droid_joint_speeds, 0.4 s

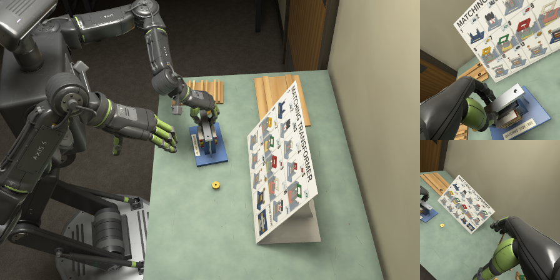R joints 36 115 14 108 117 -94 22, 287 -401 499, 0 0 -100, 100 0 0, 96, tips 15 -12 123, 21 106 124, 4 106 125, -13 107 122, -28 104 102. L joints 88 14 -100 104 47 -82 95, 474 -32 125, 2 1 -100, -100 4 -2, 19, tips 14 -30 124, 24 -64 125, 6 -64 125, -10 -43 56, -22 -42 51. Torso joints 447. Base. Camera 341 -1033 1234, 9 64 -77, 97 -22 -6

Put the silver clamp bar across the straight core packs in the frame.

[0.00, 0.00, 0.00, 0.00, 0.00, 0.00, 0.00, 0.00, 0.000, 0.000, 0.000, 0.000, 0.000, 0.000, 0.000, 0.000, 0.000, 0.000, 0.000, 0.000, 0.000, 0.000, 0.000, -0.01, -0.08, -0.04, -0.05, -0.03, -0.07, 0.01, 0.95, 0.000, 0.000, 0.000, 0.000, 0.000, 0.000, 0.000, 0.000, 0.000, 0.000, 0.000, 0.000, 0.000, 0.000, 0.000, 0.000, 0.000, 0.000, 0.000]
